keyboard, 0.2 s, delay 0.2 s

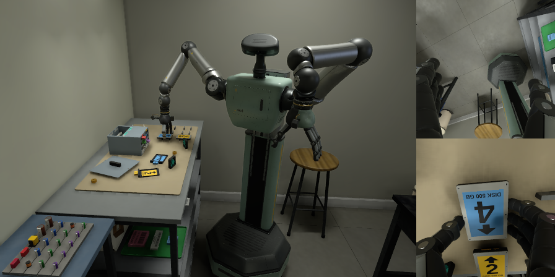R -266 678 1675, 1 100 0, 8 0 100, 62, tips 0 -40 145, 23 39 147, 0 39 147, -23 40 147. L 308 387 851, 0 100 0, -84 0 55, 126, tips 0 76 145, 23 -74 147, 0 -74 147, -23 -74 147. Base. Camera 718, 1 39 92, 100 -2 0

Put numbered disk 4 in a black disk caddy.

R> d1 r13 s41 i1 q14 x16
